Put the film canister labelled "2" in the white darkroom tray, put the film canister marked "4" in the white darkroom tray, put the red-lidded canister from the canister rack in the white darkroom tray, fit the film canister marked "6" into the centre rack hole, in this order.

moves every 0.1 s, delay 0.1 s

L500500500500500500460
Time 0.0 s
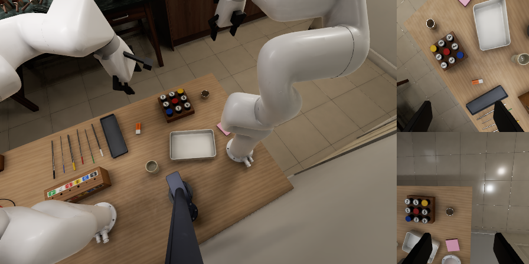C564 R526621425485599505588511545089e543554316 L442619361513599509487511402089e402553254

L501501501501499499460
L503503503502497498460
L505506507504493495500
L508508510507489493460
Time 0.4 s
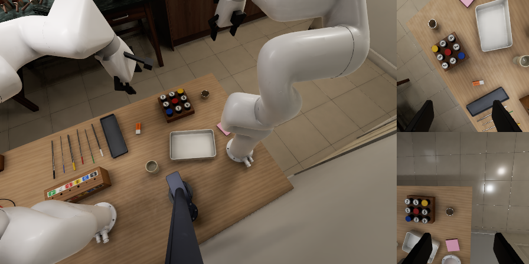C564 R526621425485599505589511545089e543554316 L443620362514598511489513401082e402553253

L509510513508486491464
L511512514509486490500
L510514515509485490500
L511515514509485490500
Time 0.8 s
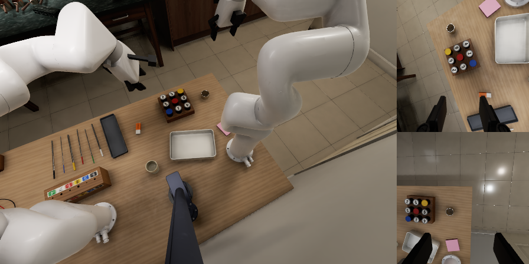C564 R527623423485599505588511545089e544555313 L448626365523594524510523403047e403555249

L511515514508484490500
L510518514508483490500
L509520514507483491500
L508522515506482492500
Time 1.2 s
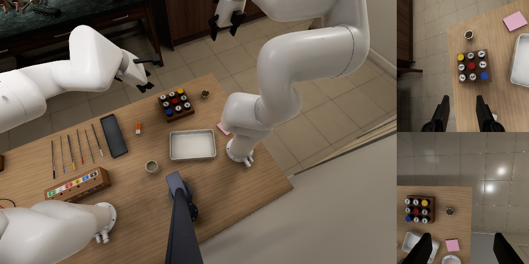C564 R526621425485599505589511545089e543554316 L451631374527587541537530412042e403553253

L508524516505482492500
L508526515504482492500
L506528514503482492500
L505529514502481491500
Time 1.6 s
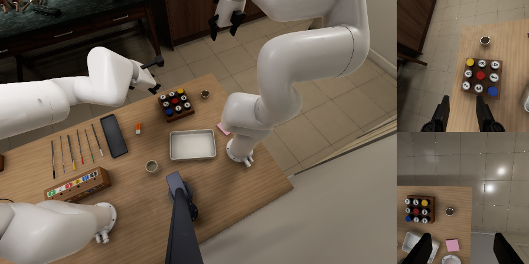C564 R527623423485599505588511545089e544555313 L455643377525582551560529425042e407556258

L504531514502482490500
L502532512502483489500
L502532511502484488500
L501531509503485487500
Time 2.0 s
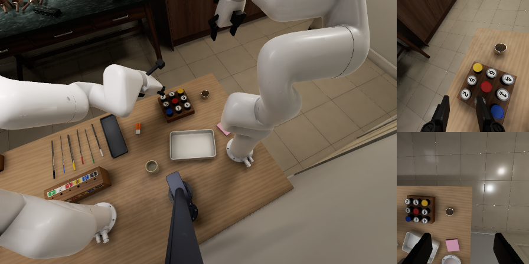C564 R527623423485599505588511545089e544555313 L456655382523578559580520443042e411559269

L499531508503486486500
L498530507503487486500
L497526507503489487500
L498520505502492490500
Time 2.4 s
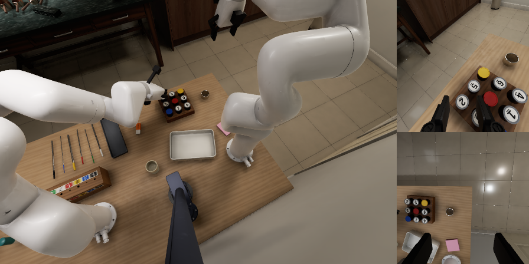C564 R527623423485599505588511545089e544555313 L456665385525572565590507457042e415563278

L498513503502494493500
L499506502
L501503500
hold
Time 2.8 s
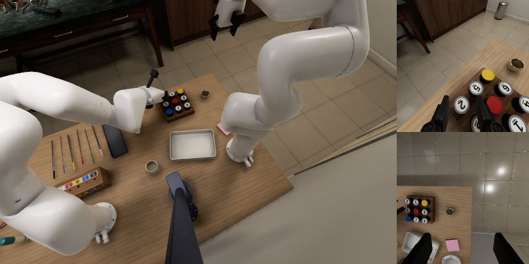C564 R527623423485599505588511545089e544555313 L455670386526568568593500463042e416566284

hold
hold
L500506504
L501513507
L501519508
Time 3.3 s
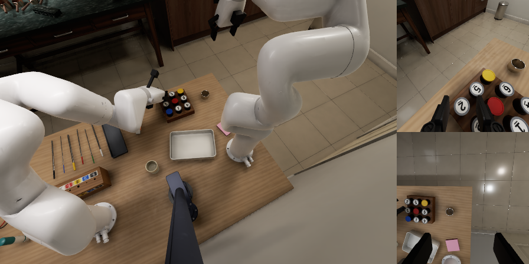C564 R526621425485599505589511545089e543554316 L454671390526569568593501463042e415567290

L502518506500500499500
L500518504
L500515501
L500509500
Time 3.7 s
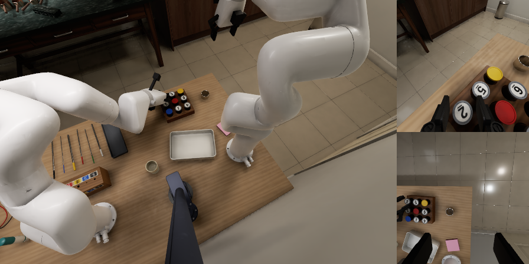C564 R526621425485599505589511545089e543554316 L454678391527569568593500463042e416571295

hold
hold
L499500500500500500460
L499500500500500500460
L500500500500500500460
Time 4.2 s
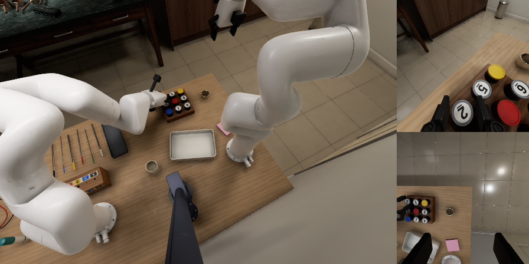C564 R527623423485599505588511545089e544555313 L456680389527568568593500463042e418573293

hold
L501500500500500500463
hold
hold
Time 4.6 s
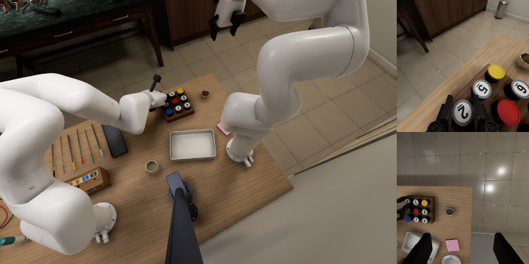C564 R527623423485599505588511545089e544555313 L456680389527568568593500463031e418573293

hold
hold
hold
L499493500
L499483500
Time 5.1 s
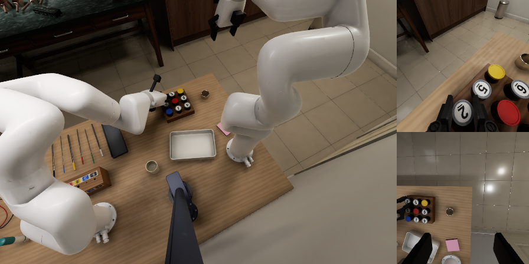C564 R526621425485599505589511545089e543554316 L454679391527568568593500463031e417572296

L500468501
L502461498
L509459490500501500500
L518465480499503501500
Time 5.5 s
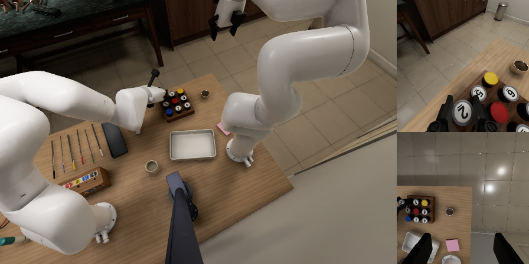C564 R527623423485599505588511545089e544555313 L456668388527568568593500463032e415565283

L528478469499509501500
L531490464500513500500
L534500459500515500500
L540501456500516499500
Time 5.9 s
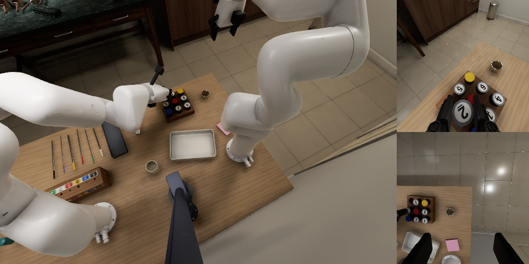C564 R527623423485599505588511545089e544555313 L466660376535569564588500452031e413561274

L542502454500516500500
L539502454500515500500
L542502453500515500500
L540501455500515500500
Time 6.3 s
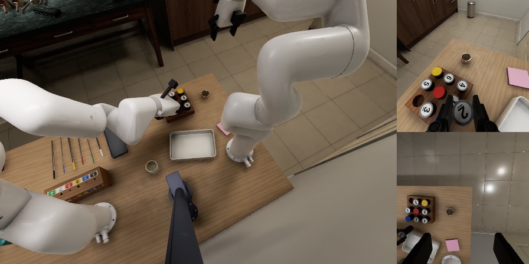C564 R526621425485599505589511545089e543554316 L481659361547568556576501435031e412558273

L539504456499515500500
L538505456499515500500
L538508456499513500500
L536510458500510499500
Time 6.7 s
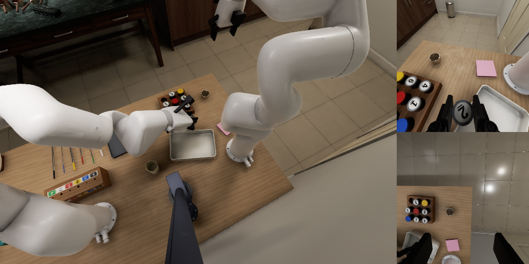C564 R527623423485599505588511545089e544555313 L497662341557569545562500421031e415559269

L530511465500507499500
L521509475501505500500
L512505487
L506503493500501500500
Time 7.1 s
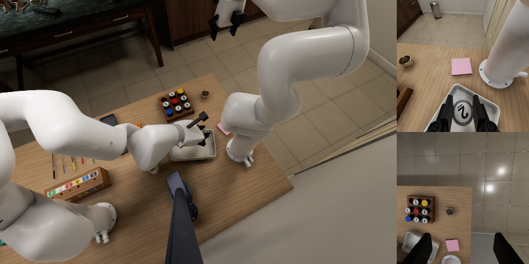C564 R527623423485599505588511545089e544555313 L508666328561568539554500416031e420561269

hold
L500500500
hold
hold
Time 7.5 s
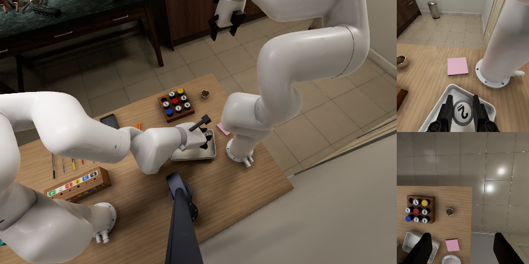C564 R526621425485599505589511545089e543554316 L507665330562568539553500415031e419559272

hold
L500506501
L500513500
L499523500
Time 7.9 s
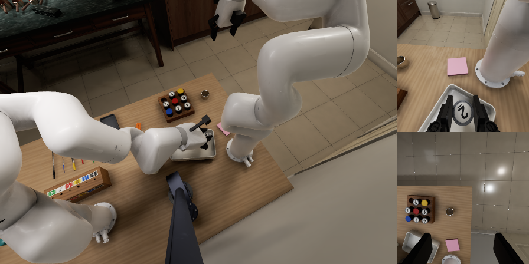C564 R526621425485599505589511545089e543554316 L508667330561569539553500415031e420560274

L500527500
L499527501500500500500
L500522499
L500516500
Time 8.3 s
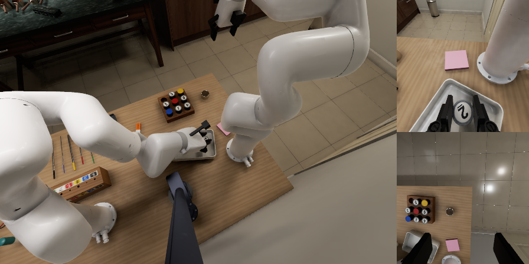C564 R527623423485599505588511545089e544555313 L509678327562568539553500415031e428567278

L500513500500500500511e511508506
L500506501
hold
L500501500
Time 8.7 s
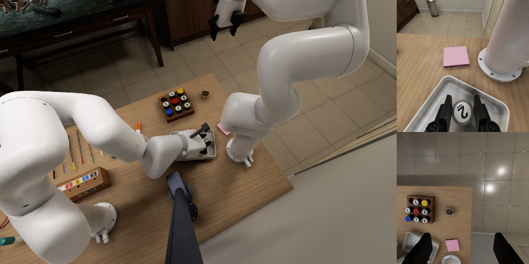C564 R527623423485599505588511545089e544555313 L509681327562568539553500415041e431569280

hold
hold
hold
hold
L500491500
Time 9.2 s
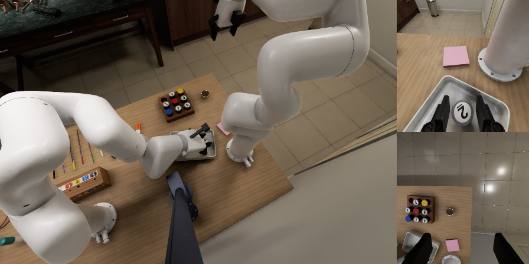C564 R526621425485599505589511545089e543554316 L508680330562568539553500415042e429568283

L499482501
L496471509500499500500
L490471518500497501500
L486477529500490500500
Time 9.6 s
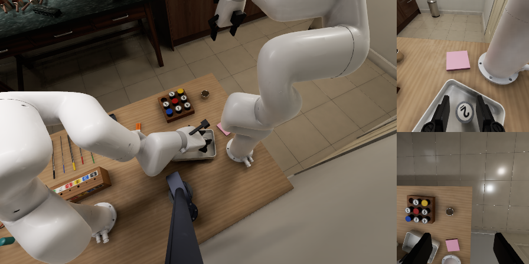C564 R527623423485599505588511545089e544555313 L507672331561568540555500416042e425564275

L484490533500485500500
L481498539500481500500
L478500547501480500500
L475502550500479500500
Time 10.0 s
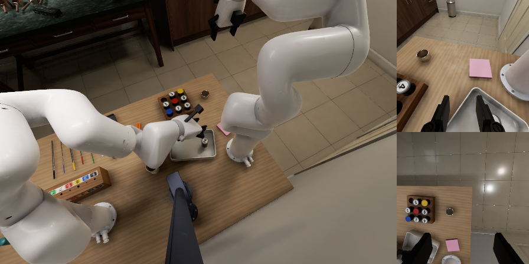C564 R526621425485599505589511545089e543554316 L500668346552568551570500428042e423562276

L474503552501479500500
L475502551501480500500
L475503548501481500500
L480501540501484500500
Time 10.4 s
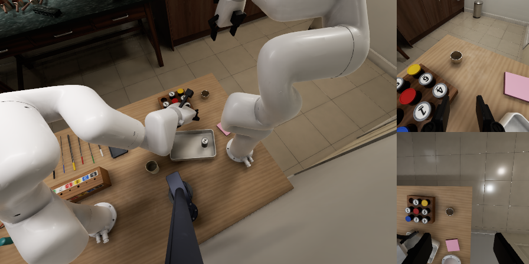C564 R527623423485599505588511545089e544555313 L491670365536568564588499452042e431567276

L485502529501487500500
L491501517
L495501508500496501500
hold
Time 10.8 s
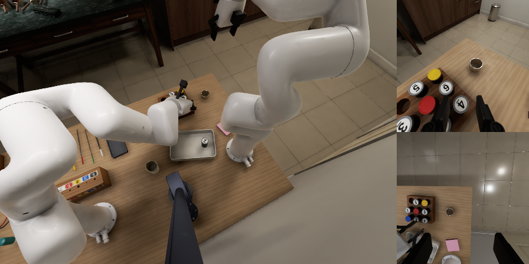C564 R527623423485599505588511545089e544555313 L486671373528567568593499462042e434569278

hold
hold
hold
hold
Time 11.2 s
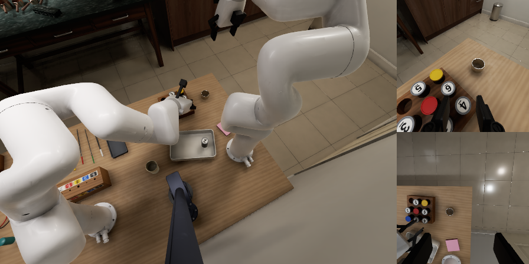C564 R527623423485599505588511545089e544555313 L486671374527568568593500463042e435570277

hold
L501506504
L502512508
L502517508
L503515506
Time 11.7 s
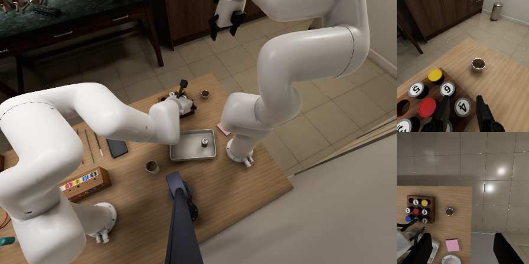C564 R527623423485599505588511545089e544555313 L486673375527568568593500464042e436571279

L502516502
L500514501
L501508500
L500503500
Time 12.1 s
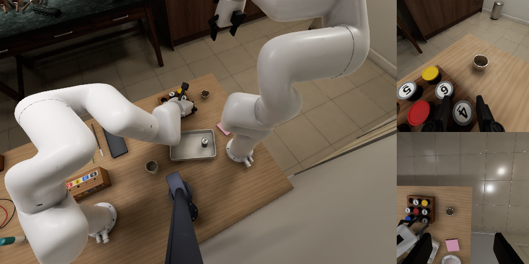C564 R526621425485599505589511545089e543554316 L486678379527568568593500463042e437574286

hold
L499501500500500500460
L500500500500500500460
L500501500500500500460
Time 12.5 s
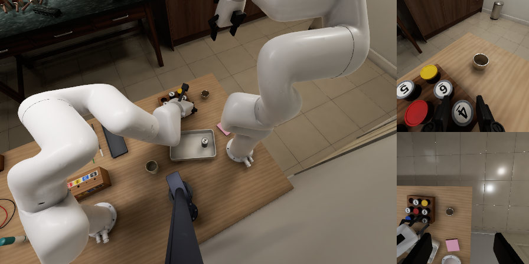C564 R527623423485599505588511545089e544555313 L487680376527568569593500463042e438576284

L500500500501500500460
hold
L500500500500500500500
hold
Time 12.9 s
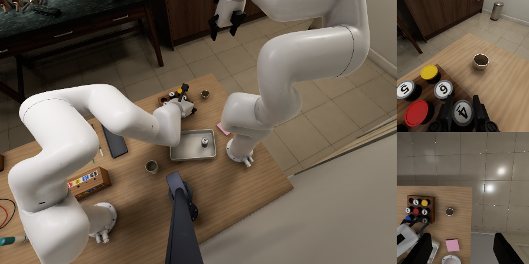C564 R526621425485599505589511545089e543554316 L486679379527567569593500463031e437574287

hold
hold
hold
L500492500
L500483500
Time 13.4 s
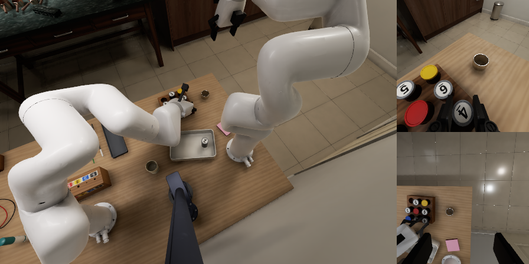C564 R526621425485599505589511545089e543554316 L486678379527568569593500463031e437574286

L500468501
L500461498
L502459489500501500500
L504466476499503500500
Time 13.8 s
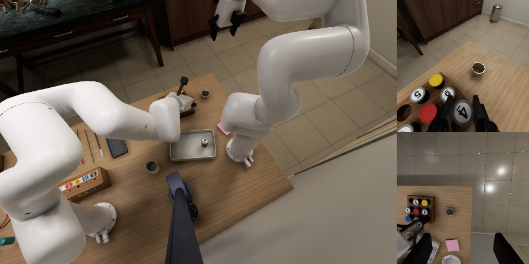C564 R526621425485599505589511545089e543554316 L486666379528567569593500463031e434569280

L505480465499508501500
L506490459500513500500
L507500452500516500500
L510501447500517499500
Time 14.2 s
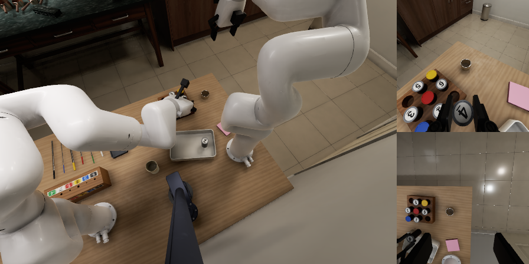C564 R527623423485599505588511545089e544555313 L489661360537567564587500450031e425561267

L511502447500518500500
L508505449500518500500
L509507451500515499500
L509510451499512499500
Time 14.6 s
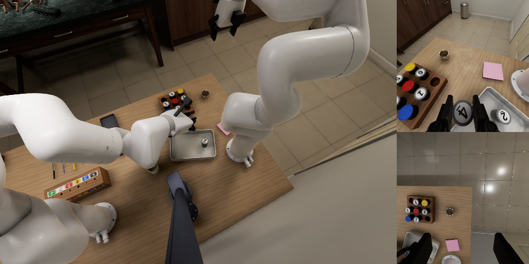C564 R527623423485599505588511545089e544555313 L493662340550567555574501432031e418558263

L508512458499508500500
L505510471500505500500
L504507484500503500500
L501504492
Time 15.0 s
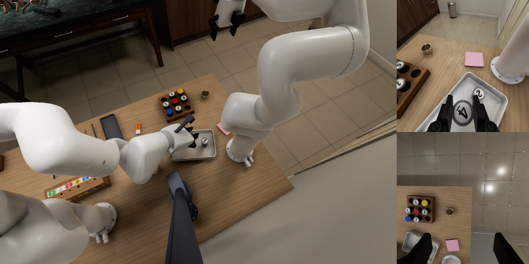C564 R527623423485599505588511545089e544555313 L495666327554567550568501427031e418558262

hold
hold
hold
L500506501
L500513500
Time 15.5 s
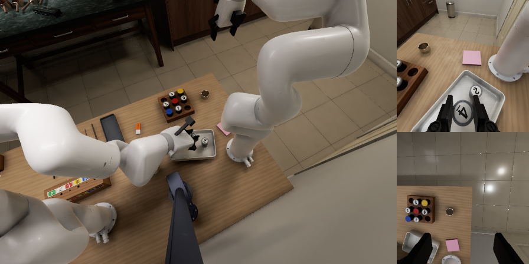C564 R526621425485599505589511545089e543554316 L493665329555567550567500426031e417557265

L500523500
L501527500
L500527500
L500522500
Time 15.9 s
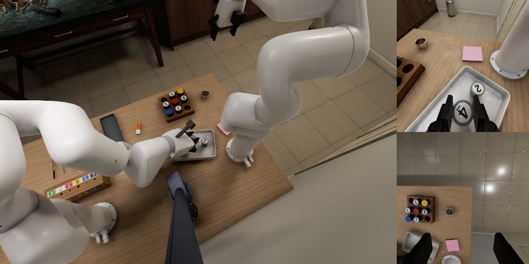C564 R527623423485599505588511545089e544555313 L495674326554568550567500426031e425562269

L500516500
L500512500500500500511
L500507500
hold
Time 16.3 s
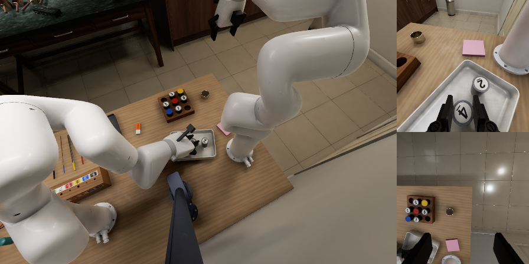C564 R526621425485599505589511545089e543554316 L493679329554568550567500426031e429565278

hold
hold
hold
hold
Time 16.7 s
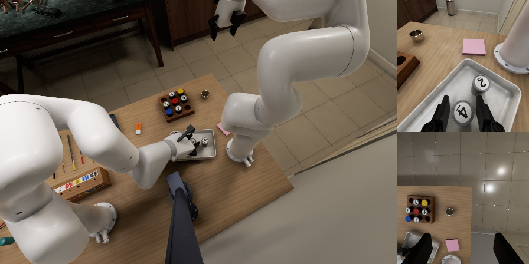C564 R527623423485599505588511545089e544555313 L495681326554568550567500426042e431567276

hold
L500491500
L499481502
L496471511500499499500
L489471522499497500500
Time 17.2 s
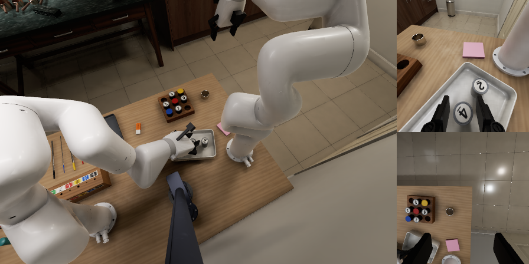C564 R526621425485599505589511545089e543554316 L493674330555567550567500426042e424562274

L483477537500492500500
L479490545499488501500
L475499552499485501500
L474500555500485500500
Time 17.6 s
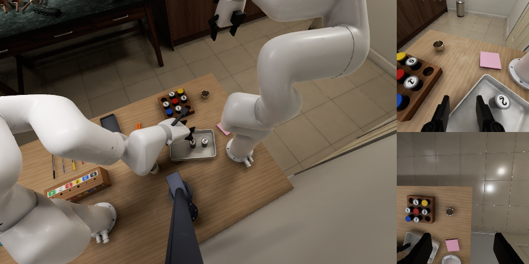C564 R526621425485599505589511545089e543554316 L485668347547568557577500436042e419560273

L474502555500486500500
L474502555500486500500
L475502554500486500500e509509515
L476503551500487500500
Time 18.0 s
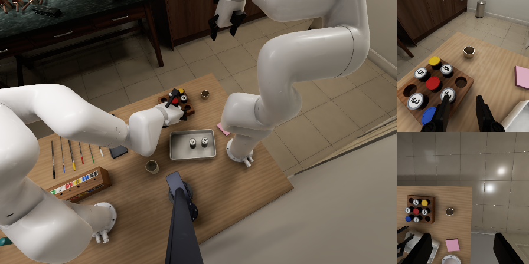C564 R526621425485599505589511545089e543554316 L477669366537568564587500450042e421562278

L480502543500489501500
L485501531500492501500
L492500517500496500500
L495500508500498500500
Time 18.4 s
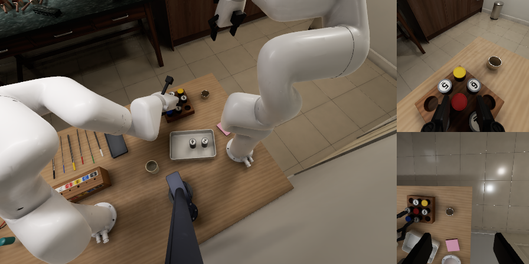C564 R526621425485599505589511545089e543554316 L469670382527568568593500463042e424566284

hold
hold
hold
hold
hold
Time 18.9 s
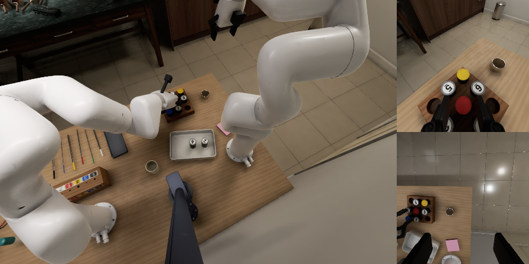C564 R527623423485599505588511545089e544555313 L470671380527568568593500463042e426568281

L502506504
L503512507
L503517507
L503516505
L501516503
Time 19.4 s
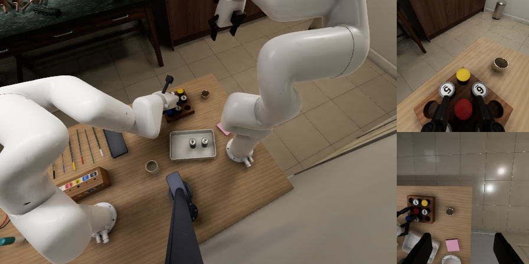C564 R527623423485599505588511545089e544555313 L471675382527568568593500463042e428571286

L500514502
L500508500
L501504499
hold
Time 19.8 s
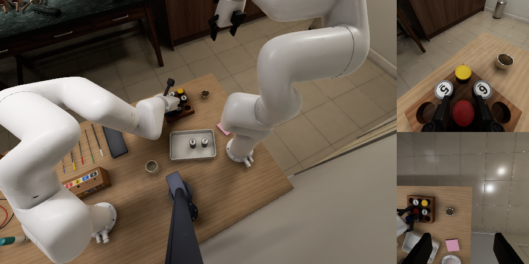C564 R527623423485599505588511545089e544555313 L472680382527568568593500463042e429574288

L499500500500500500460
L499501500500500500460
L500501500500500500460
L501500500500500500461
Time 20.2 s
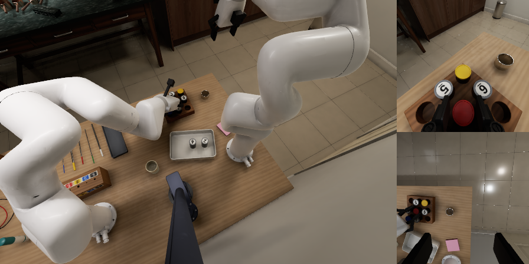C564 R527623423485599505588511545089e544555313 L471680383527568568593500463036e429574289

hold
hold
hold
L500500500
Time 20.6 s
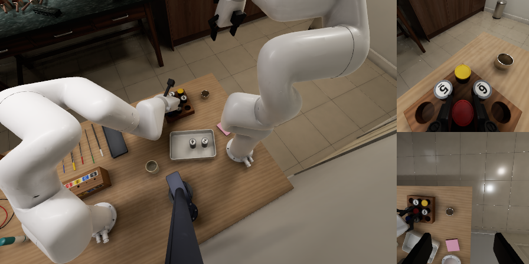C564 R527623423485599505588511545089e544555313 L472680383527568568593500463031e429574289

hold
hold
L500492500
L500483500
L500468501
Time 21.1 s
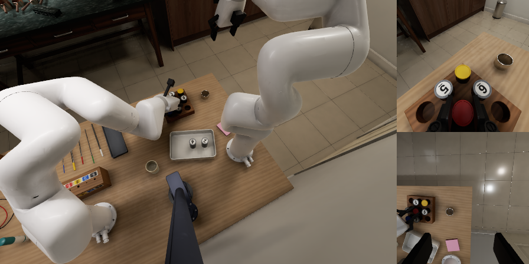C564 R527623423485599505588511545089e544555313 L472677383527568568593500463031e428572287

L500462498
L502458487500501500500
L505464472499503500500
L506479457500507500500
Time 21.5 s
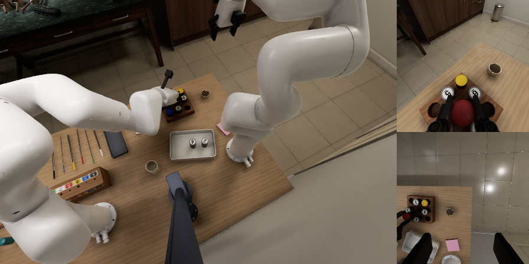C564 R526621425485599505588511545089e543554316 L471661380528568567592500461031e422562277

L508491448500510500500
L509501442500511501500
L511501442500511500500
L510503442499512500500
